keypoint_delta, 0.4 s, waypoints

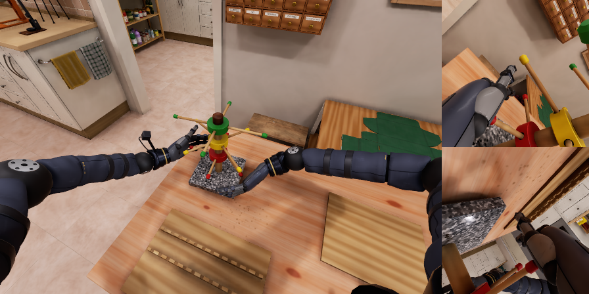R 17 525 372, -91 5 40, -31 53 -78, 0, tips 56 104 75, 21 106 124, 4 107 126, -13 107 121, -32 103 103. L -56 508 481, 99 0 -11, -10 -18 -98, 0, tips 56 -104 75, 21 -105 125, 4 -106 126, -12 -107 122, -32 -102 104. Base. Head -10 47. Camera 640, 0 73 68, 100 0 0

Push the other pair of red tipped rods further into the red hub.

R500500500t500500500i500500500m500500500l500501499 L515498495t500500500i500499499m500500500r500500500l500498500 B500500500
